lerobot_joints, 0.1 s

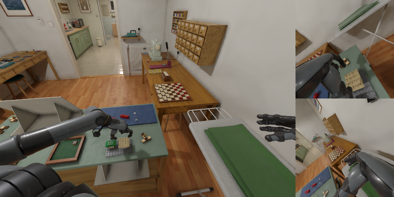R joints 11 70 3 114 -80 56 -122, 505 -163 397, -2 88 -47, 96 -11 -25, 96, tips 17 -13 122, 29 106 124, 6 107 125, -18 107 121. L joints -31 70 9 125 84 -49 -29, 401 368 103, -2 -2 -100, -74 67 0, 39, tips 17 -9 116, 27 -85 117, 6 -44 75, -13 -40 67. Torso joints 695. Camera 125 42 684, 69 39 -60, 49 -87 0
{"right_j1.pos": 10.7, "right_j2.pos": 69.9, "right_j3.pos": 3.0, "right_j4.pos": 114.0, "right_j5.pos": -79.9, "right_j6.pos": 56.2, "right_j7.pos": -121.6, "right_grip.pos": 100, "right_thumb_x.pos": 16.8, "right_thumb_y.pos": -12.7, "right_thumb_z.pos": 121.9, "right_index_x.pos": 29.1, "right_index_y.pos": 105.9, "right_index_z.pos": 123.5, "right_middle_x.pos": 5.6, "right_middle_y.pos": 107.0, "right_middle_z.pos": 124.6, "right_ring_x.pos": -18.0, "right_ring_y.pos": 106.8, "right_ring_z.pos": 121.1, "left_j1.pos": -31.0, "left_j2.pos": 70.2, "left_j3.pos": 9.4, "left_j4.pos": 124.9, "left_j5.pos": 84.2, "left_j6.pos": -48.8, "left_j7.pos": -28.8, "left_grip.pos": 41, "left_thumb_x.pos": 17.0, "left_thumb_y.pos": -8.8, "left_thumb_z.pos": 115.7, "left_index_x.pos": 27.2, "left_index_y.pos": -84.6, "left_index_z.pos": 116.9, "left_middle_x.pos": 5.6, "left_middle_y.pos": -44.0, "left_middle_z.pos": 74.7, "left_ring_x.pos": -13.1, "left_ring_y.pos": -40.1, "left_ring_z.pos": 66.6, "t1.pos": 694.5}

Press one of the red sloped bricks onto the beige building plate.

{"right_j1.pos": 10.6, "right_j2.pos": 69.9, "right_j3.pos": 3.1, "right_j4.pos": 114.0, "right_j5.pos": -79.9, "right_j6.pos": 56.2, "right_j7.pos": -121.7, "right_grip.pos": 100, "right_thumb_x.pos": 16.8, "right_thumb_y.pos": -12.7, "right_thumb_z.pos": 121.9, "right_index_x.pos": 29.1, "right_index_y.pos": 105.9, "right_index_z.pos": 123.5, "right_middle_x.pos": 5.6, "right_middle_y.pos": 107.0, "right_middle_z.pos": 124.6, "right_ring_x.pos": -18.0, "right_ring_y.pos": 106.8, "right_ring_z.pos": 121.1, "left_j1.pos": -30.8, "left_j2.pos": 70.3, "left_j3.pos": 9.3, "left_j4.pos": 124.8, "left_j5.pos": 84.3, "left_j6.pos": -48.9, "left_j7.pos": -28.8, "left_grip.pos": 41, "left_thumb_x.pos": 17.2, "left_thumb_y.pos": -8.1, "left_thumb_z.pos": 115.5, "left_index_x.pos": 27.4, "left_index_y.pos": -84.1, "left_index_z.pos": 116.9, "left_middle_x.pos": 5.6, "left_middle_y.pos": -43.8, "left_middle_z.pos": 74.2, "left_ring_x.pos": -13.3, "left_ring_y.pos": -39.8, "left_ring_z.pos": 66.4, "t1.pos": 694.6}
